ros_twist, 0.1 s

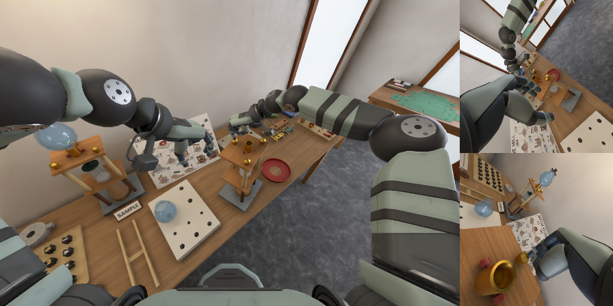R 569 -19 376, 5 16 -99, 19 97 17, 0, tips 17 37 68, 15 39 103, 5 36 63, -9 34 55. L 361 79 502, 0 0 -100, -62 78 0, 46, tips 13 -10 105, 20 -68 105, 5 -69 105, -8 -34 55. Base. Head 0 49. Camera 127 0 781, 66 0 -75, 0 -100 0

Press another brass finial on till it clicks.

right_twist: {linear: {x: 0.005, y: -0.003, z: 0.000}, angular: {x: 0.00, y: 0.00, z: 0.00}}
right_gripper: {position: 0.000}
right_thumb: {thumb_x: 0.000, thumb_y: 0.000, thumb_z: 0.000}
right_index: {index_x: 0.000, index_y: 0.000, index_z: 0.000}
right_middle: {middle_x: 0.000, middle_y: 0.000, middle_z: 0.000}
right_ring: {ring_x: 0.000, ring_y: 0.000, ring_z: 0.000}
left_twist: {linear: {x: 0.000, y: 0.000, z: 0.000}, angular: {x: 0.00, y: 0.00, z: 0.00}}
left_gripper: {position: 0.047}
left_thumb: {thumb_x: 0.000, thumb_y: 0.000, thumb_z: 0.000}
left_index: {index_x: 0.000, index_y: 0.000, index_z: 0.000}
left_middle: {middle_x: 0.000, middle_y: 0.000, middle_z: 0.000}
left_ring: {ring_x: 0.000, ring_y: 0.000, ring_z: 0.000}
cmd_vel: {linear: {x: 0.000, y: 0.000}, angular: {z: 0.00}}
head: {pan: 0.00, tilt: 0.00}
